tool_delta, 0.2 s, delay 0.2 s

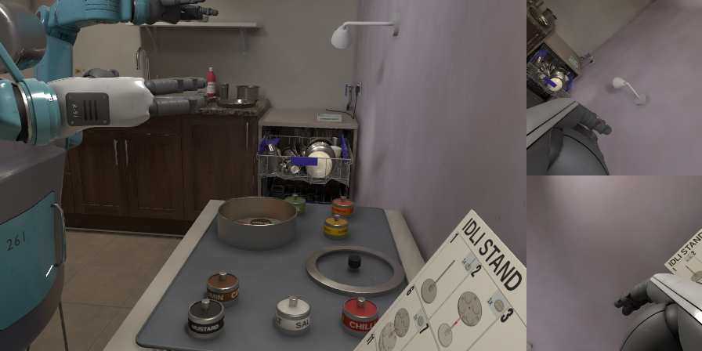R -134 49 558, 23 -9 97, 97 10 -22, 96, tips 15 -12 123, 21 106 124, 4 106 125. L -126 -76 1057, 99 -6 -12, -13 -18 -97, 72, tips 15 12 123, 16 -106 124, 6 -44 74. Camera 456, 0 29 96, 100 -2 0

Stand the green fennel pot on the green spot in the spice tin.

R501499500500500500500 L476486509494493505484t500487501i500512501m500500499
